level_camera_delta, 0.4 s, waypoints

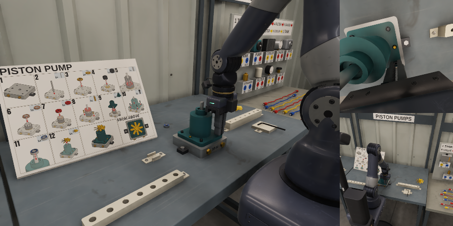R 165 297 649, 0 100 0, 69 0 72, 8. Base. Camera 352, 0 34 94, 100 -1 0

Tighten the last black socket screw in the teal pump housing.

R501500503500436500515 B500500500
